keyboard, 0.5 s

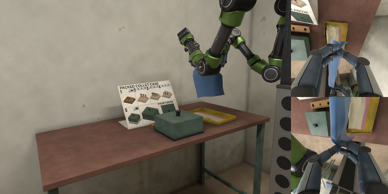R 460 98 1371, -29 94 -19, 78 35 53, 0, tips 0 -7 143, 12 8 145, -12 7 144. L 357 98 1536, 14 99 9, 83 -17 53, 0, tips 0 2 141, 12 -4 144, -12 -3 144. Base. Camera 474, -1 20 98, 100 4 0

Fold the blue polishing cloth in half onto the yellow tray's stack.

-
